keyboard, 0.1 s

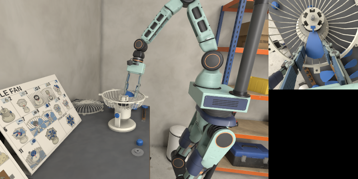R -1 272 924, -14 97 -20, -96 -8 28, 48. Base. Camera 449, 2 26 97, 100 -7 0

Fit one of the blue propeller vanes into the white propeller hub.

> z15
